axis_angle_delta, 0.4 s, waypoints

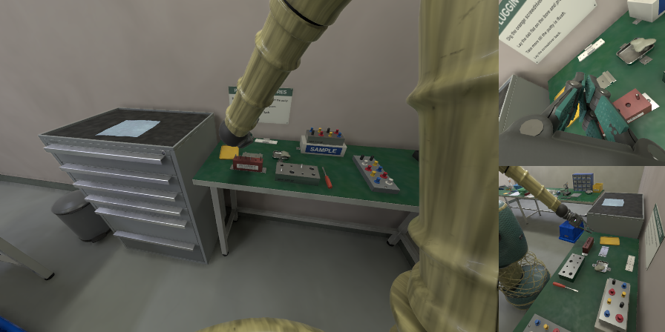R 787 -147 153, 80 -34 -49, -59 -36 -72, 4. Base. Camera 136 -19 467, 80 -17 -57, -21 -98 0

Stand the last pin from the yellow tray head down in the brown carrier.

position: -2.9 -2.0 -1.2; rotation: -0.94 -0.08 0.34 33.0; gripper: 0.0
